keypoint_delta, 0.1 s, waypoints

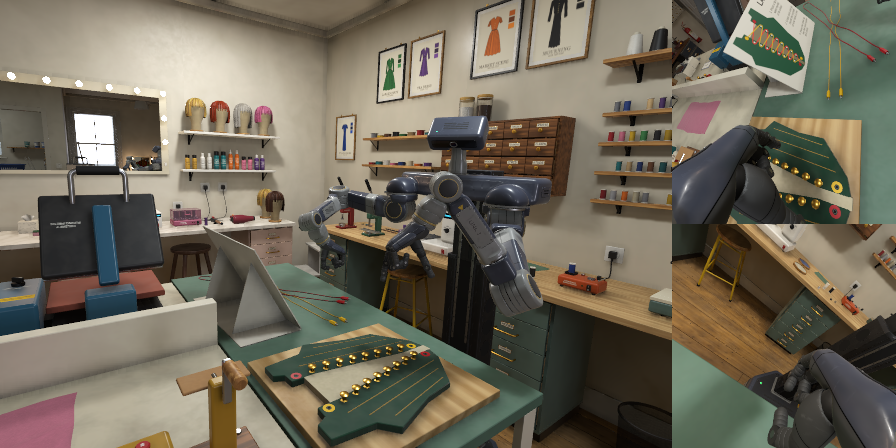R -2 426 1424, 0 100 0, 82 0 57, 11, tips 17 28 106, 18 65 108, 6 44 75, -10 40 66, -22 39 60. L 181 273 886, 17 98 -3, 96 -17 -22, 72, tips 15 12 123, 15 -105 124, 6 -44 74, -10 -41 66, -21 -39 59. Base. Camera 1380, 0 17 99, 100 -3 0

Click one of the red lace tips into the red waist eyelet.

R501500502501500501494500496t500501500i500500500m500499499r500500500l500500500 L502499501494502501502500498t500500500i501500501m500500500r500501500l501499500 B513547527
